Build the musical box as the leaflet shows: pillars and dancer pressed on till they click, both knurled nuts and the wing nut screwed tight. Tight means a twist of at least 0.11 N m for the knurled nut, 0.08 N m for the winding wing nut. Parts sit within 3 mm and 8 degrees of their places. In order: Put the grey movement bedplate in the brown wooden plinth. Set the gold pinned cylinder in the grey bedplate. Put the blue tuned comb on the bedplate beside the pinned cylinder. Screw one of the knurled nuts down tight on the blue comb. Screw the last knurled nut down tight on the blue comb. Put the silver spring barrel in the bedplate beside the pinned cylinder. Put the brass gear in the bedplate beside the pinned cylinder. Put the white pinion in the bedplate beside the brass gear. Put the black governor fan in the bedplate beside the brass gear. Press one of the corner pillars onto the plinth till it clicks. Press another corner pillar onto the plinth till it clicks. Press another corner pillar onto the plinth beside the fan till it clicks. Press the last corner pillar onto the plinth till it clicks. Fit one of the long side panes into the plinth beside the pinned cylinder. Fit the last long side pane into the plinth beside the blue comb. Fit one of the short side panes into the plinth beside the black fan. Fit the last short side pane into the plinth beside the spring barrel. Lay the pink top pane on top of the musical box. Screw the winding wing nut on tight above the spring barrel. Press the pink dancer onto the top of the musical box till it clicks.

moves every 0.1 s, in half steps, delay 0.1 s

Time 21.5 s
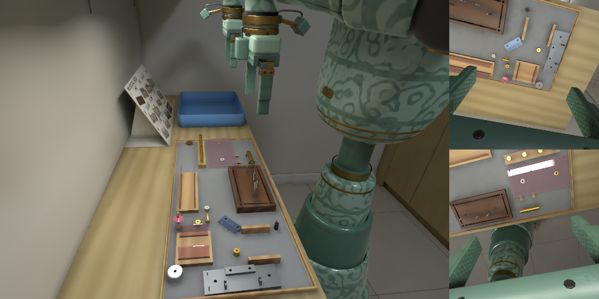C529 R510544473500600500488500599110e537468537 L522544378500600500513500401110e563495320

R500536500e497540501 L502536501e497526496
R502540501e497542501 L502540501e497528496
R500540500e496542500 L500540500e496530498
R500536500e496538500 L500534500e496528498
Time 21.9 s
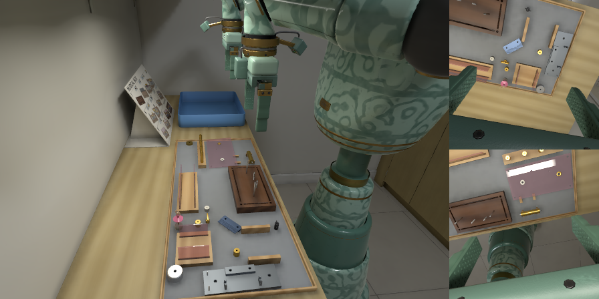C529 R510552473500600500488500599110e536477537 L522552378500600500513500401110e563501319

R500534500e497536501 L501534498e496526498
R503538499e495540502 L503538499e496530496
R503542499e495544502 L502542501e495534497
R500540500e495544502 L500542500e495534497
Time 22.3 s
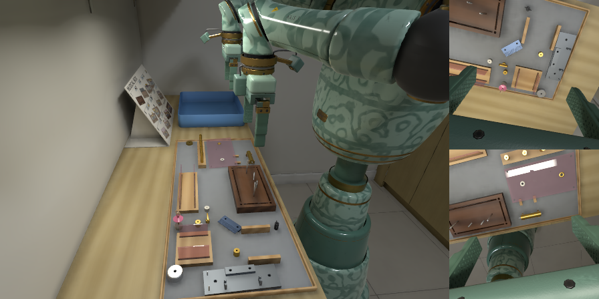C529 R510561472500600500488500599110e535485538 L522561378500600500513500401110e562508318

R499540502e495542502 L500540500e495532497
R502540501e495542502 L502538501e495532497
R502540501e495542502 L502538501e495534497
R500538500e495542502 L500540500e495532497
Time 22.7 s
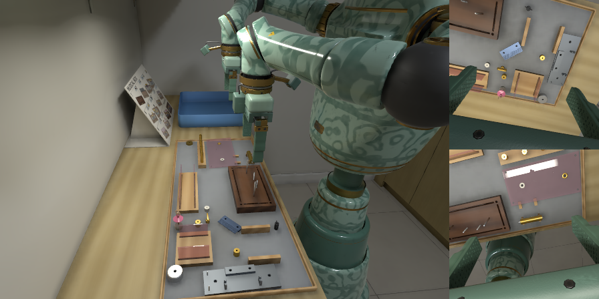C529 R510570472500600500488500599110e534495538 L522570378500600500513500401110e561515318

R500536500e495540502 L500538500e493530496
R500540500e493542501 L500540500e493534496
R502544501e492546503 L500544500e493538496
R503540499e492542503 L501540498e493534496
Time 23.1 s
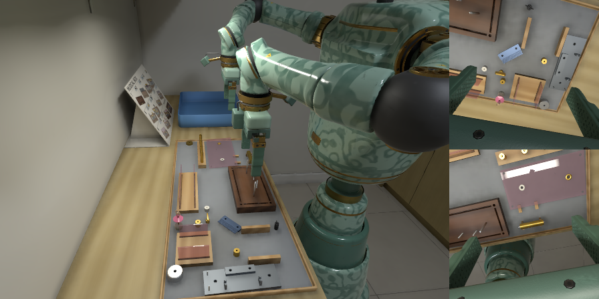C529 R510579473500600500488500599110e533504539 L522579378500600500513500401110e559522317

R503540499e492542503 L503538499e493532496
R502538501e492542503 L502536501e493530496
R500530500e494538504 L502532501e493524496
R500520500e495528502 L500520500e493516496
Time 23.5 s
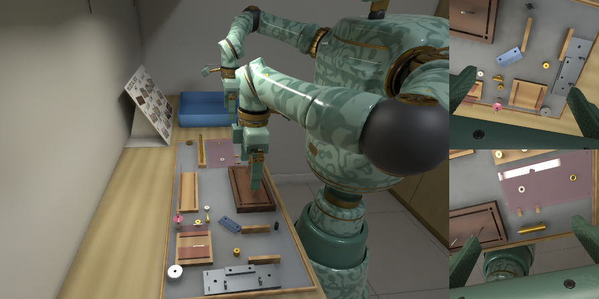C529 R510587473500600500488500599110e531513539 L522587378500600500513500401110e558529316

R502510501 L503510499e496506498
Le500496500
L502498501
hold
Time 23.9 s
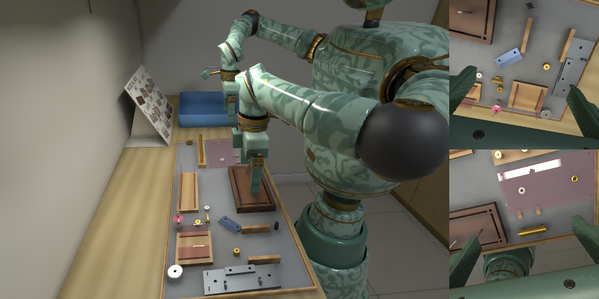C529 R510589472500600500488500599110e531517540 L522589378500600500513500401110e557531315

hold
hold
L499514488500512500476
L497530474500526500500
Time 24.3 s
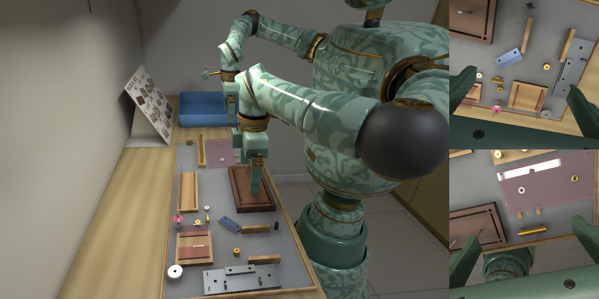C529 R510589473500600500488500599110e530517540 L522589378500600500512500401108e557531315

L495548460500546500500
L494560450500564500500
L494564445500574500500
L494564445502580501500
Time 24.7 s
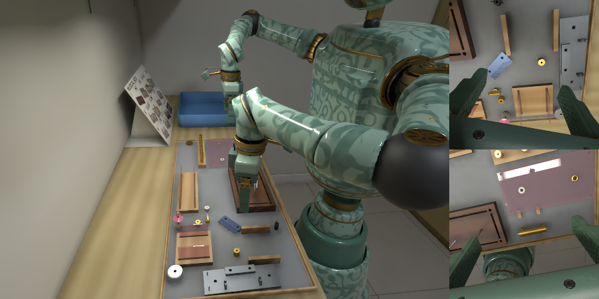C529 R510589473500600500488500599110e530517540 L520600369501600500473500404086e562538312

L493562447502582501500
L493560447500584500500
L493562447499584502500
L493564447501580503500
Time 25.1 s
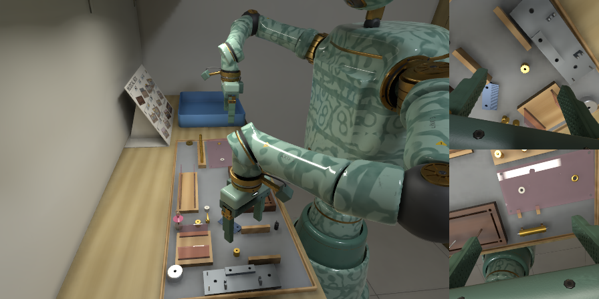C529 R510589473500600500488500599110e530517540 L519614357501600500422501437086e569547308

L494560454502568501500
L495556464500556500500
L496544480499536502500
L498530490499522502500
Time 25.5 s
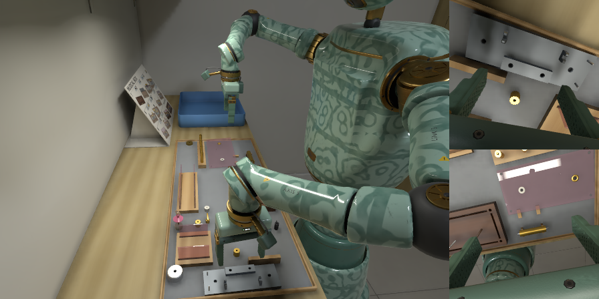C529 R510589472500600500488500599110e530517540 L517627348501600500402501480086e574553307

L501514498
L502504501
L502500501500500500500
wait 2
L500510496
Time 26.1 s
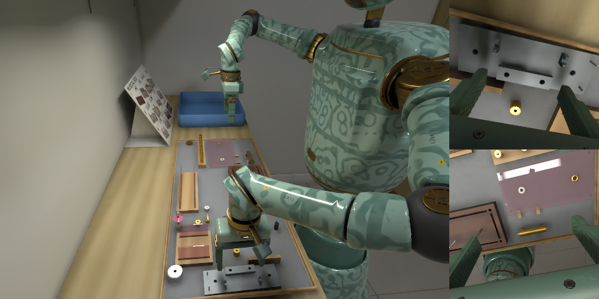C529 R510589473500600500488500599110e530517540 L517630347500600500401500486086e574555308

L501520494
L502520496
L501514498
L500508500
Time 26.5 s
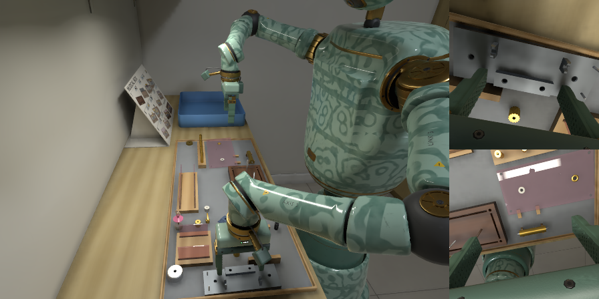C529 R510589472500600500488500599110e530517540 L517633347500600500401500486086e574557308

hold
hold
L502500501500500500472
hold
